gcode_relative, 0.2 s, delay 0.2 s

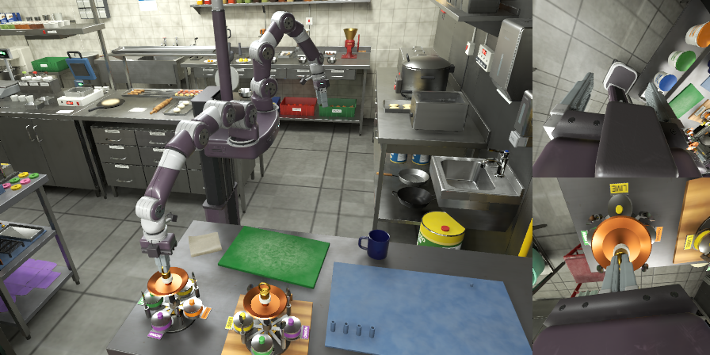R -58 -727 222, -1 0 -100, 100 8 -1, 6. L 317 387 394, 19 -10 -98, 32 -93 16, 94. Base. Camera 505 -1510 1041, -23 84 -50, 97 23 -5

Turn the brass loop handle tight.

T1 G91 G1 X-0.5 Y0.1 Z0.0 A-0.1 B-0.2 C-23.8 S0.0
T2 G91 G1 X-0.4 Y0.0 Z0.1
